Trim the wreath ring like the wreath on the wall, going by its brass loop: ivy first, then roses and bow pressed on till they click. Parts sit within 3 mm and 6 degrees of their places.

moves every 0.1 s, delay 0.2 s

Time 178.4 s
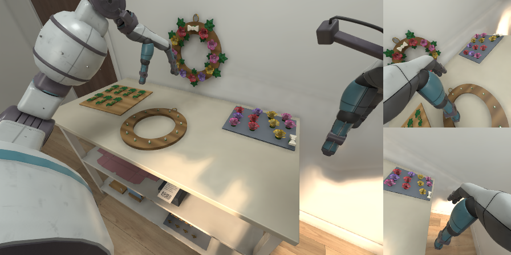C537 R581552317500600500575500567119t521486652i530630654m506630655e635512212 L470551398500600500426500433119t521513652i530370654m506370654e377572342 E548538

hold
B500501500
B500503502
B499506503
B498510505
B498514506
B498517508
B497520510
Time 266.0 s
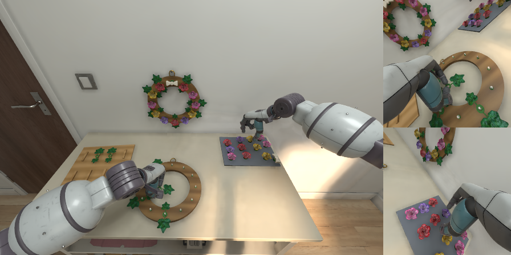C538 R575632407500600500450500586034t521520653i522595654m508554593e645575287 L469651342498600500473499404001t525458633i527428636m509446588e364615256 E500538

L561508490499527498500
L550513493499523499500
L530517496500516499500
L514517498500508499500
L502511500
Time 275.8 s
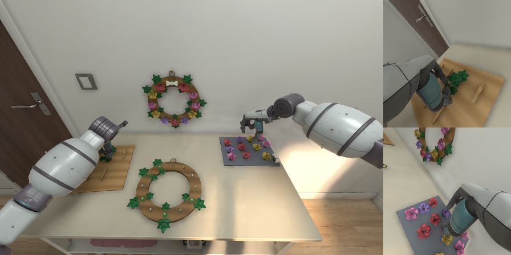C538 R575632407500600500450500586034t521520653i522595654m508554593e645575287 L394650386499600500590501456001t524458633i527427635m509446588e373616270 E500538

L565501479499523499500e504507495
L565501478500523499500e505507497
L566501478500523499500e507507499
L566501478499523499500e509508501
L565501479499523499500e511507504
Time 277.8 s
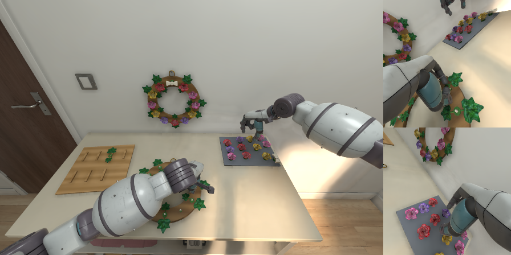C538 R575632407500600500450500586034t521520653i522595654m508554593e645575287 L504658351499600501474500403001t524458633i527427635m509446588e396629277 E500538

hold
L501504500499501500500
L501508499
L501510499
L501508500
L500505501
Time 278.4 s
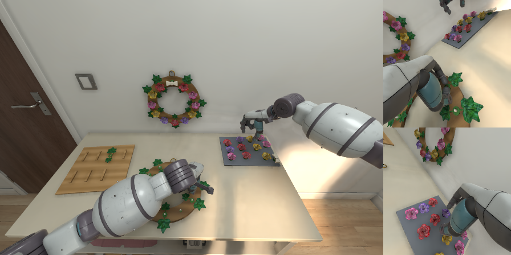C538 R575632407500600500450500586034t521520653i522595654m508554593e645575287 L505659351499600500473500404001t524458633i527428635m509446588e396629276 E500538

L500502501
L499501501
L499501500
L499501499
L500501498
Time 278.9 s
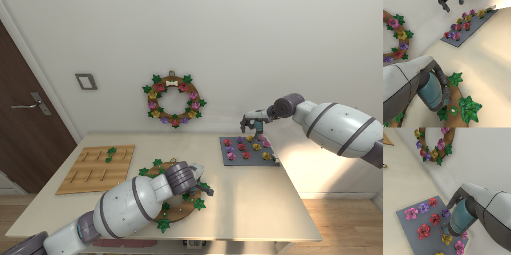C538 R575632407500600500450500586034t521520653i522595654m508554593e645575287 L505662351499600500473500404001t524458633i527428635m509446588e396630276 E500538

L501501499
hold
L501501500
L500501501
hold
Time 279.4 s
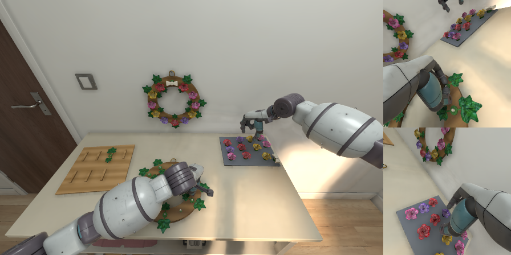C538 R575632407500600500450500586034t521520653i522595654m508554593e645575287 L505662350499600500473500404001t524458633i527427635m509446588e396630275 E500538

L499501501
hold
hold
hold
hold
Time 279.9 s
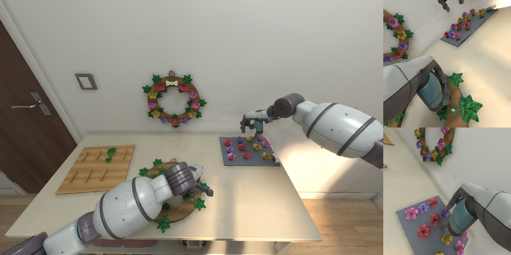C538 R575632407500600500450500586034t521520653i522595654m508554593e645575287 L505662351499600500473500404001t524458633i527428635m509446588e396630275 E500538

Lt500500499i500501500
Lt500501500i500499500
hold
Lt500502500i500498500
Lt500503500i499497500m500500501
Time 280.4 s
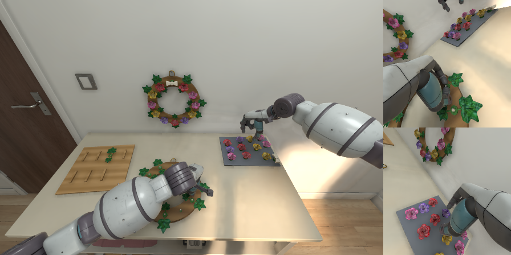C538 R575632407500600500450500586034t521520653i522595654m508554593e645575287 L505662351499600500473500404001t524458633i527428635m509446588e396630275 E500538

Lt500502500i499496500m500500503
Lm500500504
hold
Lm500500502
hold
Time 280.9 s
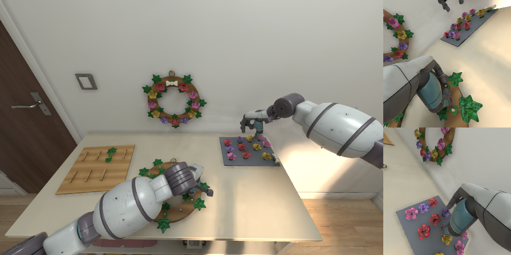C538 R575632407500600500450500586034t521520653i522595654m508554593e645575287 L505662351499600500473500404006t524461633i526423635m509446590e396630275 E500538

hold
L499493500
L496486501500502500500
L482481508500507500500e478482506
L466482515500513500500
L449488522500519499500
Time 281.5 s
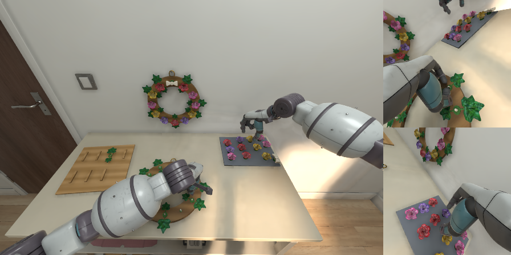C538 R575632407500600500450500586034t521520653i522595654m508554593e645575287 L503659351499600500471500404006t524461633i526423635m509446592e395629276 E500538

L439495525499523499500
L434499528499524499500
L434499529499525499500
L434500529500525499500
L434500529500525499500
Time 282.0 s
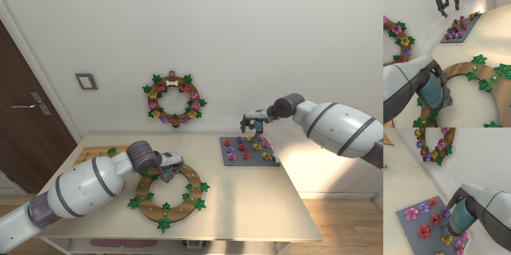C538 R575632407500600500450500586034t521520653i522595654m508554593e646575287 L477655362499600500440499420006t524461633i526423635m509446592e372611274 E500538

L434501528500524499500
L434500528499524499500
L434500528499525499500
L435500529500525500500
L436501529500525500500
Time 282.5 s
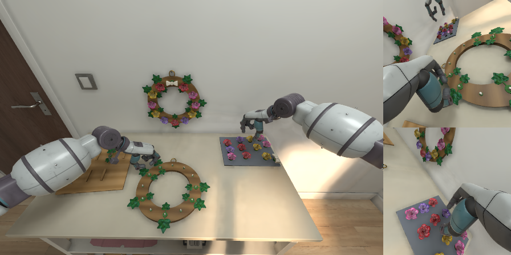C538 R575632407500600500450500586034t521520653i522595654m508554593e645575287 L443655376500600500412500453006t524461633i526423635m509446592e358595272 E500538

L436501528500525501500e514492526
L435500528500525501500e518489533
L437500527499524501500e524487539
L442502525499522501500e528486541
L451503522499519502500
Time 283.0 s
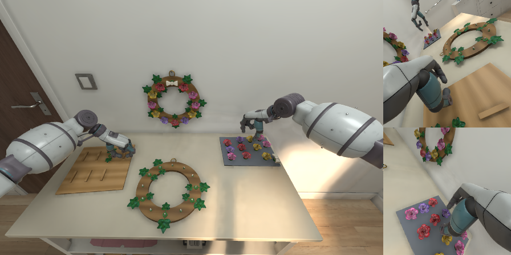C538 R575632407500600500450500586034t521520653i522595654m508554593e645575287 L410655389501600501400502494006t524461633i526423635m509446592e363591282 E500538

L466505514500514503500
L480507508500509503500
hold
L497502501
hold
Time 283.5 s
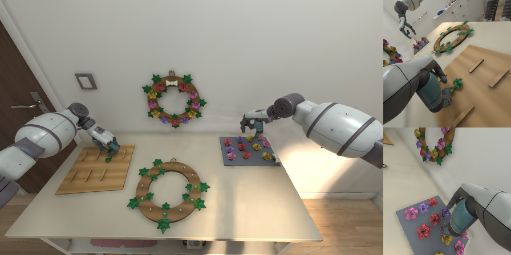C538 R575632407500600500450500586034t521520653i522595654m508554593e645575287 L391657397502600500402501520006t524461633i526423635m509446592e375585298 E500538

hold
hold
L500505500499499500500
L499509499499497500500
L498512498500496501500
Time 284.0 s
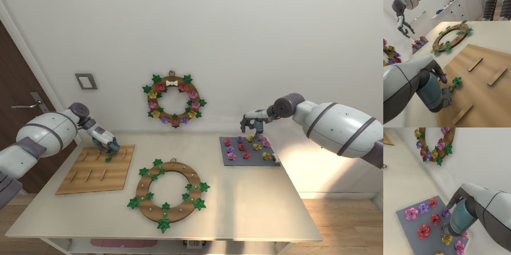C538 R575632407500600500450500586034t521520653i522595654m508554593e645575287 L391657397500600500402500520006t524461633i526423635m509446592e375585299 E500538

L497511498500496501500
L499507499
L500503500
hold
hold
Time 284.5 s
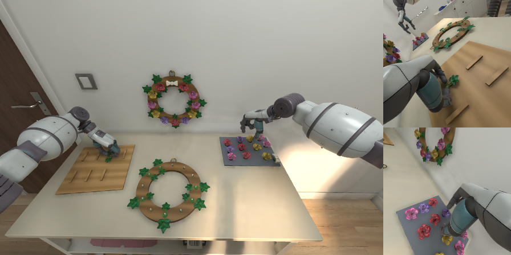C538 R575632407500600500450500586034t521520653i522595654m508554593e646575287 L391662396500600499401500515006t524461633i526423635m509446592e376587298 E500538

hold
Lt500496500i500503500
Lt501495500i501505500
hold
Lt500497500i500505500
Lt500500499i500501499
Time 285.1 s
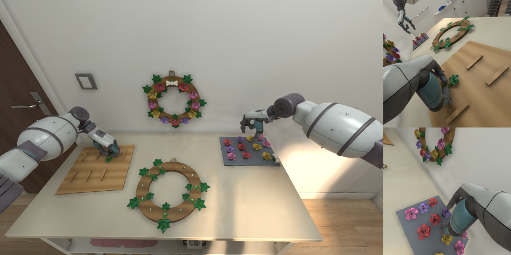C538 R575632407500600500450500586034t521520653i522595654m508554593e645575287 L391662397500600499401500515002t524458633i527425635m509446592e376587298 E500538

Lm500500498
L500501500m500500497
Lt500498500i500502500
Lt500498500m500500498
hold
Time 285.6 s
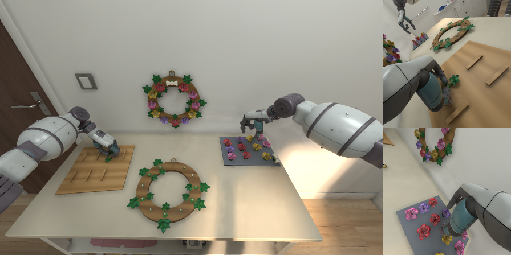C538 R575632407500600500450500586034t521520653i522595654m508554593e645575287 L391662396500600499401500515001t524458633i527426635m509446590e376587298 E500538

Lm500500499
L500499500
L500493500
L502485500
L514475498500502500500
L530471494500506500500
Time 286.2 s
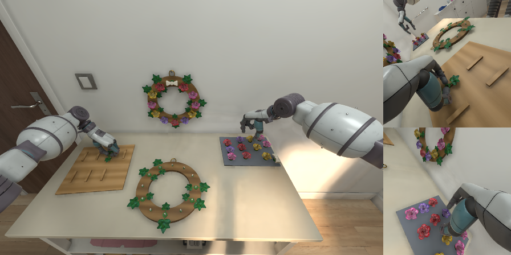C538 R575632407500600500450500586034t521520653i522595654m508554593e645575287 L391660396499600499401500515001t524458634i527427636m509446588e375587298 E500538

L549479490500509500500e496499496
L561491487500511500500e502504499
L569499486499511499500e509509503
L570500486499512499500e514511506
L569500486500512499500e517510509
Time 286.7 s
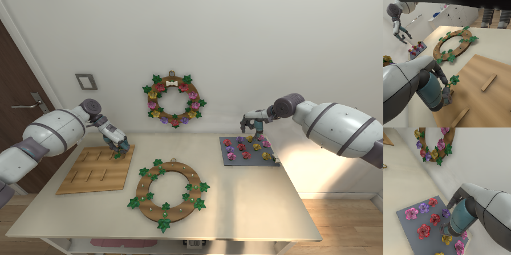C538 R575632407500600500450500586034t521520653i522595654m508554593e645575287 L411651393499600500404499527001t524458634i527427636m509446588e373586296 E500538

L570500486500512499500e521510511
L570500486499512499500e524510514
L570500486499512499500e527510516
L569500486500512499500e530509516
L569499486500512499500e533508517
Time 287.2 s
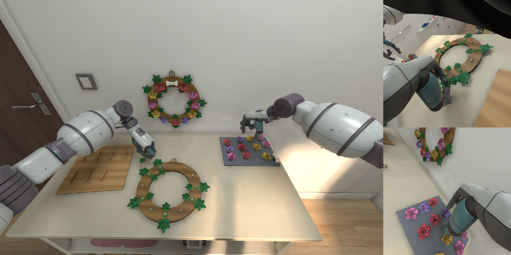C538 R575632407500600500450500586034t521520653i522595654m508554593e645575287 L447651386499600499412500547001t524458634i527427636m509446588e382591301 E500538

L569500485500512499500e536507518
L568503485499511500500e538508518
L561506488500510500500e538507516
L550513490500509500500e535508512
L530517494500506499500
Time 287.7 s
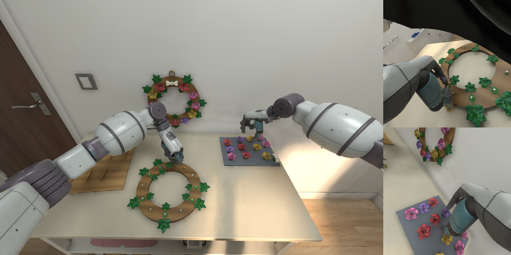C538 R575632407500600500450500586034t521520653i522595654m508554593e645575287 L481651379499600499423500564001t524458634i527427636m509446588e398595309 E500538

L512517497500503499500
L501512499
hold
hold
hold
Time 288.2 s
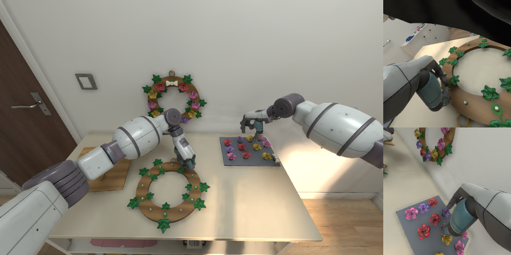C538 R575632407500600500450500586034t521520653i522595654m508554593e645575287 L492658377500600499428500570000t524458634i527427636m509446588e409599312 E500538

hold
L499504501
L499507501500501500500
L499509501
L500507500
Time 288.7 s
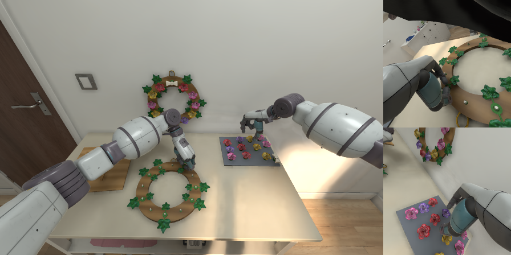C538 R575632407500600500450500586034t521520653i522595654m508554593e645575287 L492659377500600500428500569000t524458634i527427636m509446588e409599312 E500538

L501505500
hold
hold
L500501501
L499501501
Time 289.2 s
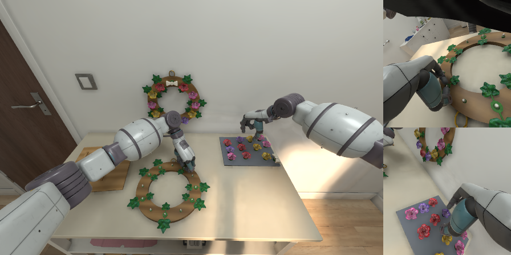C538 R575632407500600500450500586034t521520653i522595654m508554593e645575287 L492662377500600500429500570000t524458634i527427636m509446588e410600312 E500538

hold
L498500499t500498499
hold
L500501499
L501501500
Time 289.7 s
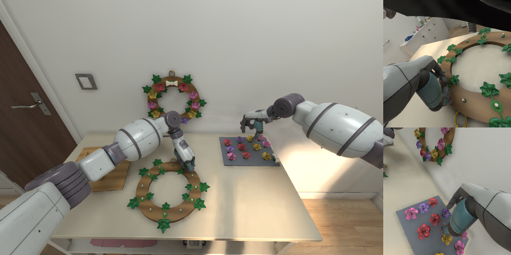C538 R575632407500600500450500586034t521520653i522595654m508554593e645575287 L492662377500600500429500570000t524457633i527427636m509446588e410600312 E500538

hold
hold
hold
Lt500499500
Lt500501500i500501500
Li500499500
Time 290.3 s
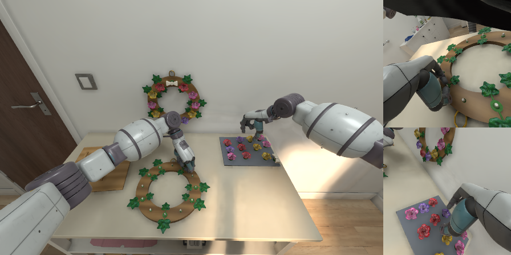C538 R575632407500600500450500586034t521520653i522595654m508554593e645575287 L492662377500600500429500570000t524457633i527427636m509446588e410600312 E500538

hold
Lt500502500i500497500m500500501
Lt500503500i499496500m500500502
Lm500500503
Lm500500503
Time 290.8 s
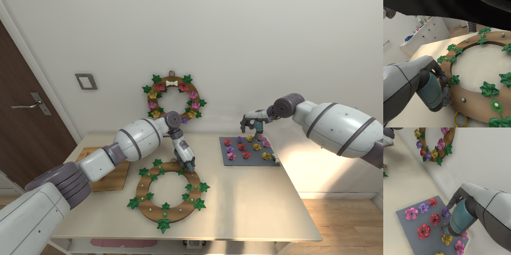C538 R575632407500600500450500586034t521520653i522595654m508554593e645575287 L492662377500600500429500570002t524459633i527425636m509446589e410600312 E500538

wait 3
Lm499499501
hold
hold
R499506501502497501500t500501500 L501492500t501503500i500497499
R498515502504493502500t500506499i500495500m500500499 L500482500500499500500t500506500i499494499
R497527504506488504500t500501500i500499500m500500501e498511497 L496467501500495500500t500509501i499491500
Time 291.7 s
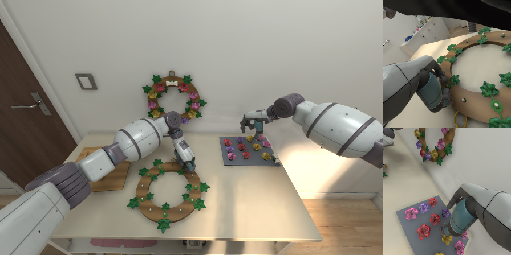C538 R575632407500600500450500586034t521520653i522595654m508554593e645575287 L492662377500600500429500570006t524461633i526423636m508445593e410600312 E500538

R496533505507485505500t500504500i500497500m501500500 L488457500500491500500t500511501i499490500
R496530505506486504500t500499500i500501500m500500501 L469457500500486500500t500511502i499490501e460486489
R496522504505490503500t500499500 L449466499500481500500i499493501e447488479
R497510503503495502500 L434479499499479499500e440491470
L429486498499479499500e442493465
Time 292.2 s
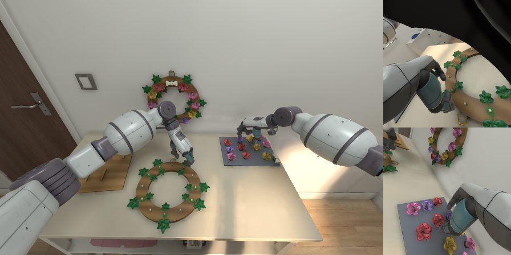C538 R573644409493599508434490574029t522524653i522593654m509554593e643581286 L487646377499600500421499561025t524473634i525410635m508445593e400596310 E500538

L428491498500479499500e445493462
L429491499500478500500e449490460
L429491499500478500500e453488460
L429491499499479500500e457486461
L428492498500479500500e460485461
